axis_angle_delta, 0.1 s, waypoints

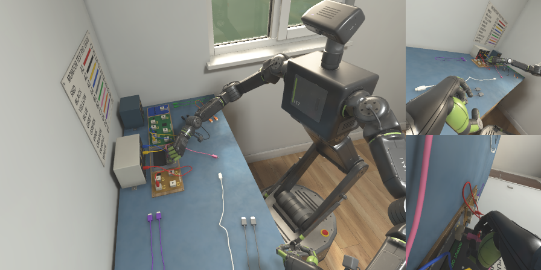R 646 -284 52, 87 -21 -44, 24 97 0, 2, tips 18 34 106, 18 57 109, 7 46 62, -11 43 56, -22 42 51. L 442 364 136, -49 -71 -50, -82 57 0, 16, tips 17 -25 106, 17 -68 108, 6 -44 74, -10 -40 66, -22 -39 60. Base. Camera 787 587 898, -28 -71 -65, -90 43 -9

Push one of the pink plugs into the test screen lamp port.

right position: -0.3 0.1 -0.1; gripper: 0.0; thumb: 0.0 0.7 -0.3; index: 0.1 -0.7 -0.4; middle: 0.0 -0.1 0.1; ring: 0.0 0.0 0.0; little: 0.1 -0.1 0.1
left position: 0.0 -0.1 0.0; gripper: 1.7; thumb: 0.0 0.1 0.0; index: -0.1 -0.1 -0.1; middle: 0.0 0.0 0.0; ring: 0.0 0.0 0.0; little: 0.1 0.0 0.0
base: 0.0 0.0 0.0
